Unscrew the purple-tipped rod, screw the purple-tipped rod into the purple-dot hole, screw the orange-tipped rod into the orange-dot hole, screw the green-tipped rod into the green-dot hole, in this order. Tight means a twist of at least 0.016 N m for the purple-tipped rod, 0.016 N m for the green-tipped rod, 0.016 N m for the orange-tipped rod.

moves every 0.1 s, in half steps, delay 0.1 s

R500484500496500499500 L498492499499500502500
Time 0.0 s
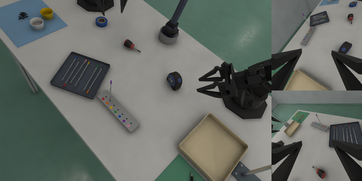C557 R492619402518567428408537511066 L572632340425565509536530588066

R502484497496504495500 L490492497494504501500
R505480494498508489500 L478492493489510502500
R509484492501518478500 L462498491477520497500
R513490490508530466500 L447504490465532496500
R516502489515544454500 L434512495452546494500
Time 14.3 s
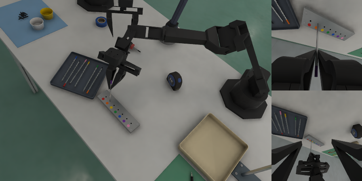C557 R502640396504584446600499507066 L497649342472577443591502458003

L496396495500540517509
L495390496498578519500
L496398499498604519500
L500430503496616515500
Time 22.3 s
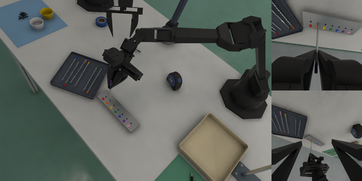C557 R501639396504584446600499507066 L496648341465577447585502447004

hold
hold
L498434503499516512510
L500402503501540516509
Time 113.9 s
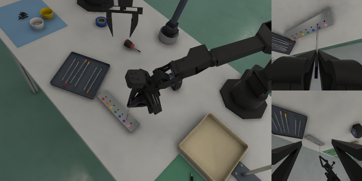C557 R501639396504584446600499507066 L513648325442580484527500404003

hold
hold
L490480500
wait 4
L493480500498502506500
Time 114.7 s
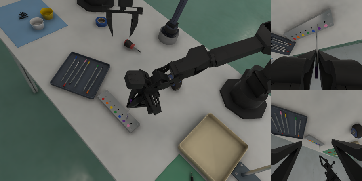C557 R501639396504584446600499507066 L513649324443580484527500404003

L497482500499504504500
L498488499498508503500
L498494499498512503500
L497492498498520503500
L494488498498528503500
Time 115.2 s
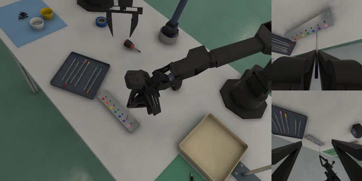C557 R501639396504584446600499507066 L513649325442580486523499403003

L494490498499542502500
L494492498498554499500
L494492501498572499500
L493492502500584500500
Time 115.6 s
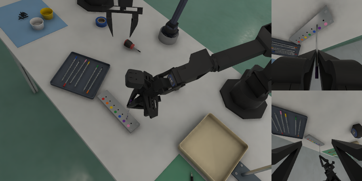C557 R501639396504584446600499507066 L513649325441581499498497400003

L494490505503598502500
L492488507504608505500
L494484508504614505500
L495484506504616508500
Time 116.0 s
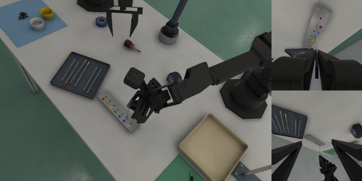C557 R501639396504584446600499507066 L513649326448582525454498411003

L499484502502606507500
L501486498500594507500
L503486500501570506500
L502488501499550504500
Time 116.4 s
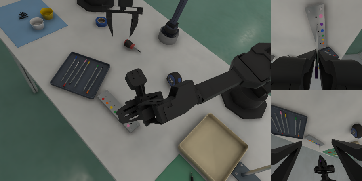C557 R501639396504584446600499507066 L514649327474581553409499458004

L500488500499530504500
L499488502
hold
hold
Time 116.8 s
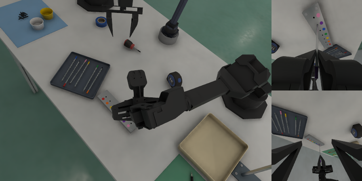C557 R501639396504584446600499507066 L514649327483580557404498473004

L497484500499504504518
L497478500496500505500
L496458502492490507500
L496438505486474505500
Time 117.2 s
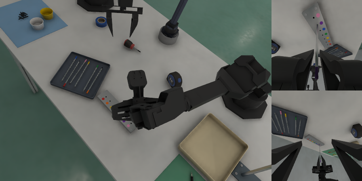C557 R501639396504584446600499507066 L514649327483580557404498474017

L494426505477446500500
L495420504471422495500
L496438499466398485500
L500462497467382475500
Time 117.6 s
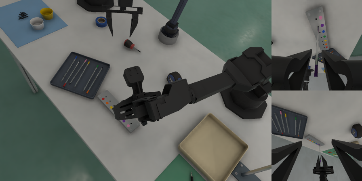C557 R501639396504584446600499507066 L514648327475587542416502446022

L496488495471372463500
L494506495475370456500
L495500496482366454500
L496498495488364456500
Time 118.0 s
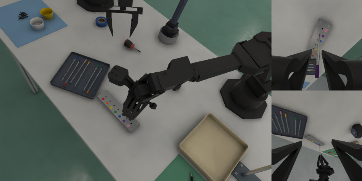C557 R501639396504584446600499507066 L514650326479597511473506404022

L501490496496362462500
L502478497501358473500
L504470495502356484500
L502468494502354494500
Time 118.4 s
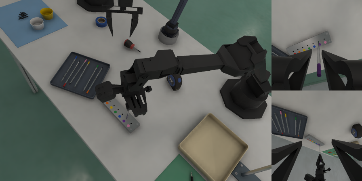C557 R501639396504584446600499507066 L514650326497600501550502414022

L504466495500354500500
L502462497499352504500
L504456498500352507500
L502448497500352510500
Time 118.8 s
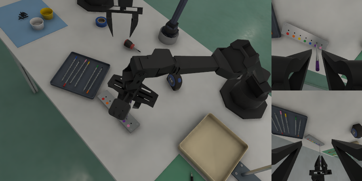C557 R501639396504584446600499507066 L515649325500600500595500469022

L501446496500352513500
L501446496500352513500
L500446497500352513500
L498446499500356513500
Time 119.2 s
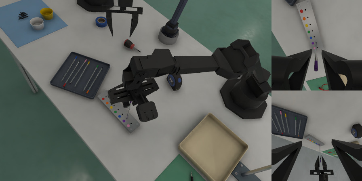C557 R501639396504584446600499507066 L515649325500600500581500558022

L500446500502366511500
L500446500500382513500
L500446500500410513500
L500446500499436512500
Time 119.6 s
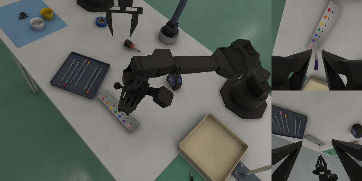C557 R501639396504584446600499507066 L515649325500600500521500598022

L500446500499462512500
hold
hold
hold
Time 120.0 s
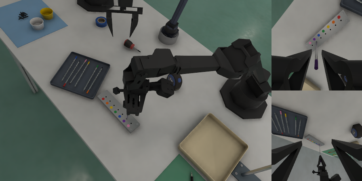C557 R501639396504584446600499507066 L515649325500600500500500600022

hold
L500446497499516512478
L500450497499540512500
L498464496498578509500
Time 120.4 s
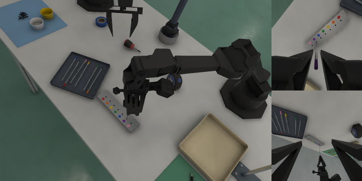C557 R501639396504584446600499507066 L515649325500600500503500600012

L496478495498610506500
L494482498496632505500
L494482501496642505500
L494482501495646504500
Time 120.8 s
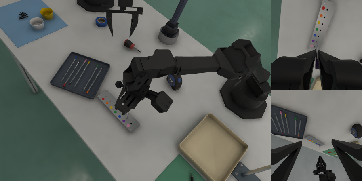C557 R501639396504584446600499507066 L515649325500600501567500574003

L495482504495646504500
L495482504495648504500
L495480504496648505500
L496466505495648506500
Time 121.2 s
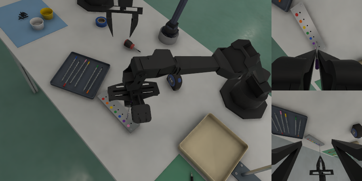C557 R501639396504584446600499507066 L515649324499600500600501501003

L497452508494648508500
L497448508494648508500
L498448509492648507500
L500448507492648507500
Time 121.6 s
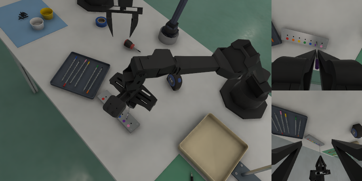C557 R501639396504584446600499507066 L515649325499600499568500427004

L498448506491646508500
L498448506494648508500
L501448506494648508500
L502448504494648508500
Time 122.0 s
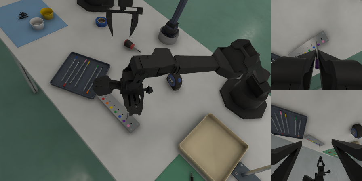C557 R501639396504584446600499507066 L514649325499600499502499400004

L503448502494646508500
L503448500493646510500
L504448498493646510500
L504448498493646510500
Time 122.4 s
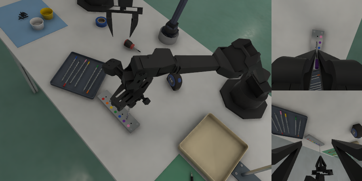C557 R501639396504584446600499507066 L515649325499600500428499431003

L504450498494644508500
L502456497494644508500
L501462496495644506500
L499472494496646505500
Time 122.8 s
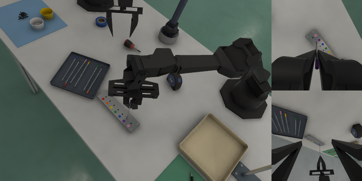C557 R501639396504584446600499507066 L515649325498600500401498517003

L498480493498642503500
L498482493498622503500
L498482493498596503500
L495482494498560506500
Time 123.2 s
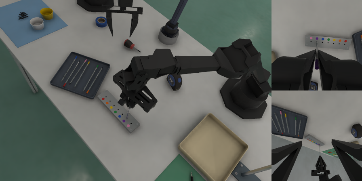C557 R501639396504584446600499507066 L515649325499600501433499574003

hold
hold
L497466498498484509510
L498452499499458512509
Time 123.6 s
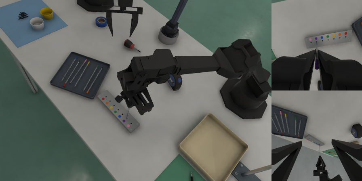C557 R501639396504584446600499507066 L515649325499600501447499585008

L499448502499420512500
L499448502499392512500
L498444503500370513500
L496446502500358513500
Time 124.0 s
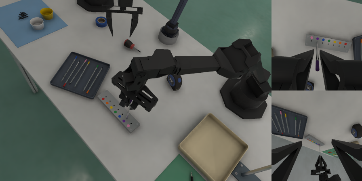C557 R501639396504584446600499507066 L515649325500600500416499554012

L494462501500354510500
L491476498501352506500
L493480500501352506500
L493484500502352504500
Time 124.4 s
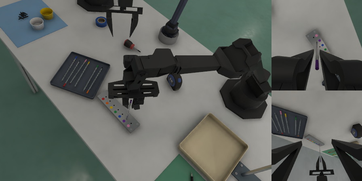C557 R501639396504584446600499507066 L515648325498600500406498465012

L496490502502352501500
L496488502500352503500
L498486503500352503500
L498484503502352504500
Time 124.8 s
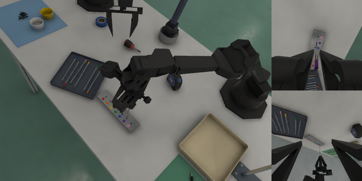C557 R501639396504584446600499507066 L514649325499600499463499407012

L499484502502352504500
L500482500502352504500
L500482497502352504500
L500482497502352504500
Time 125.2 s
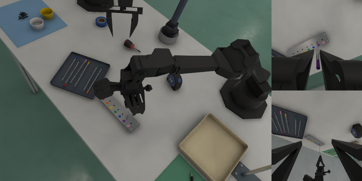C557 R501639396504584446600499507066 L514649325499600499545500411012

L499482494502352504500
L499480494502350504500
L501480496502350504500
L501476498504350505500
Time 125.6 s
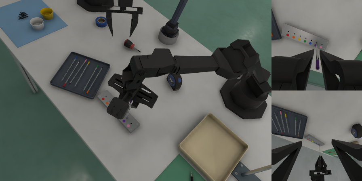C557 R501639396504584446600499507066 L515649325500600500596500474012

L501464498504352508500
L501450498503352510500
L501446498502352511500
L501444498502352511500
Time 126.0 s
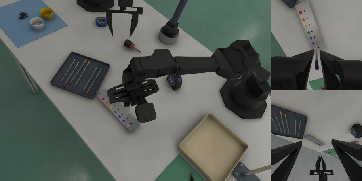C557 R501639396504584446600499507066 L515649325500600501584500554012

L501446498502354511500
L500446497500360513500
L500448497500382513500
L500448497500410513500
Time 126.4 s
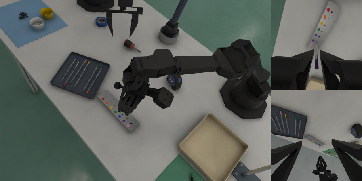C557 R501639396504584446600499507066 L515649325500600501529500596012

L500448497499446512500
hold
hold
L495454496497518510487
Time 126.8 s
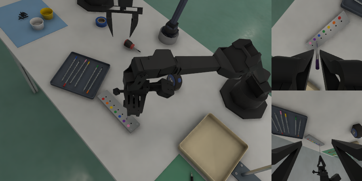C557 R501639396504584446600499507066 L515649325499600501498499600012

L492462497497544510500
L494472498497582508500
L494482498496612505500
L494484501496632505500
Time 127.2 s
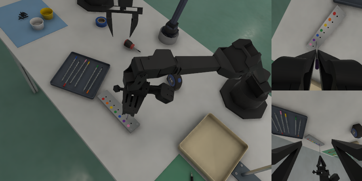C557 R501639396504584446600499507066 L515649325499600501534500594003

L495484504495642504500
L495484504495646504500
L494484505495648504500
L492482504496648502500
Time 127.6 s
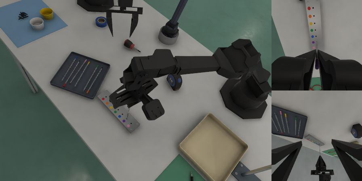C557 R501639396504584446600499507066 L515649325499600500592501540003

L492480504495648504500
L495466504495648506500
L498452503493648510500
L498448503493646510500
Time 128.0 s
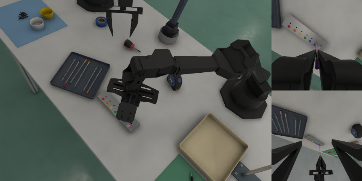C557 R501639396504584446600499507066 L515649325499600499591500459003

L499448504493646510500
L499448504493646510500
L499448504493646510500
L501448506493646510500
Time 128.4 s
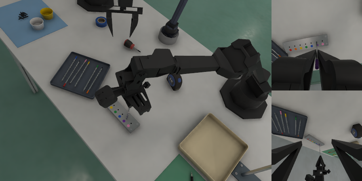C557 R501639396504584446600499507066 L514649325499600499532500405003

L501448506493646510500
L500448503493646510500
L502448501491646508500
L503446500491646508500
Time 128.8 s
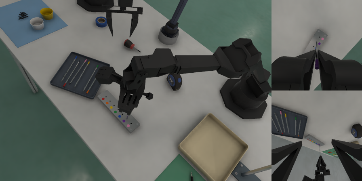C557 R501639396504584446600499507066 L514649325498600500461499408003

L504446498491646508500
L504446498493646510500
L502448497493646510500
L501460496495646506500
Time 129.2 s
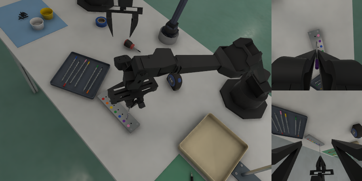C557 R501639396504584446600499507066 L515649325498600500403498476003

L498472496496646505500
L496478495495646504500
L496482495496642505500
L498484493496622505500
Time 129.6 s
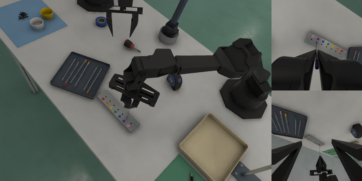C557 R501639396504584446600499507066 L515649325499600501417499555003

L498484493496596505500
L496482495498558506500
hold
L496482495499510504500
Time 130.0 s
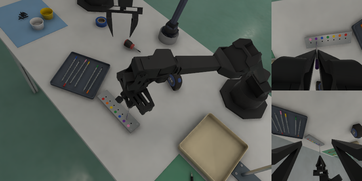C557 R501639396504584446600499507066 L515649325499600501447499585003

hold
hold
L496464495498482509510
L498448496499458512500
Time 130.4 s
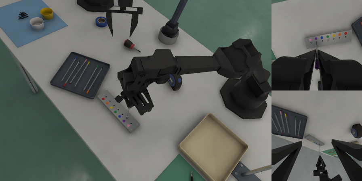C557 R501639396504584446600499507066 L515649325499600501447499585005

L497444498499420512500
L497444500499390512500
L499444502500368513500
L498448503500358513500
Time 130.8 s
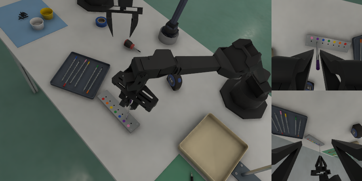C557 R501639396504584446600499507066 L515649325499600500411499546013

L498462503500354510500
L496478505501352506500
L495482504501352506500
L496482502502352504500
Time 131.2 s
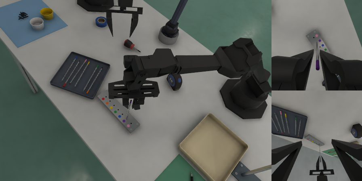C557 R501639396504584446600499507066 L515649325499600500406499465013

L494482501502352504500
L494482501502352504500
L496484499502352504500
L496486499502352504500
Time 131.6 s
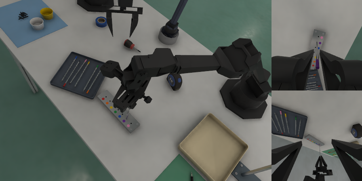C557 R501639396504584446600499507066 L515649325499600500463499407013

L496484499502352504500
L497484498502352504500
L497484498502352504500
L498484496502352504500
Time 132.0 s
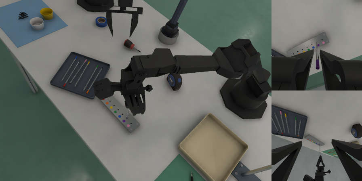C557 R501639396504584446600499507066 L515649325499600500544500410013

L496484495502350504500
L496484495502350504500
L498484496502350504500
L500480497504352505500
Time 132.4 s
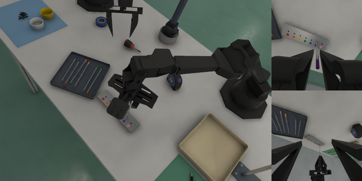C557 R501639396504584446600499507066 L514649325499600500596501474013

L501466498504352508500
L501450498504352511500
L501446498503352512500
L501442498503352512500
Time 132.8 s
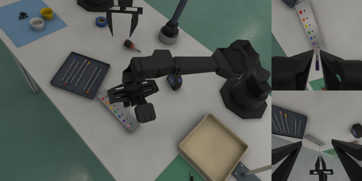C557 R501639396504584446600499507066 L515649325500600501584500554013

L501442498503354512500
L500442497503358512500
L498446499502382511500
L498448499499410512500
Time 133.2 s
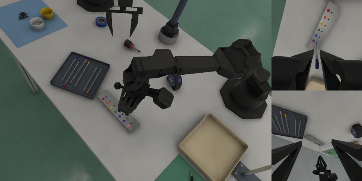C557 R501639396504584446600499507066 L515649325499600501529499596013

L498448499499446512500
hold
hold
L498446499496518512487
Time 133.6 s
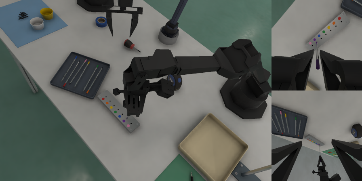C557 R501639396504584446600499507066 L515649325499600501498499600013

L498450499496546512500
L496464499497584508500
L494478501496614505500
L493482502495634504500
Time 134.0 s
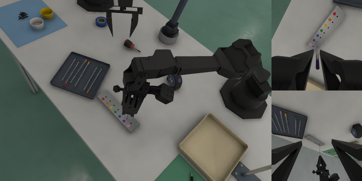C557 R501639396504584446600499507066 L515649325499600501526500596012

L495488504496644502500
L493488502496646502500
L493488502496646502500
L493488502495646504500
